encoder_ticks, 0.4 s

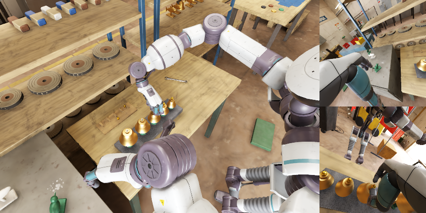R joints 128 32 -113 86 -42 80 74, 680 -80 144, 0 2 -100, -85 53 1, 11, tips 24 36 133, 26 80 135, 9 55 91. L joints 107 75 -44 123 75 -102 54, 594 399 437, 0 -1 -100, -97 -24 0, 119, tips 21 14 152, 30 -130 154, 6 -130 154. Torso joints 439. Base. Camera 445 544 992, 20 -61 -77, -94 -34 3
3501,2409,763,3025,1575,2962,2889,11,24,36,133,26,80,135,9,55,91,3267,2900,1546,3449,2902,888,2659,119,21,14,152,30,-130,154,6,-130,154,439,0,0,2048

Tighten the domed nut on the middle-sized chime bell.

3501,2298,764,2994,1424,3212,2481,11,23,35,133,27,80,135,9,54,93,3268,2900,1546,3449,2903,889,2660,119,21,14,152,30,-130,154,6,-130,154,439,0,0,2048
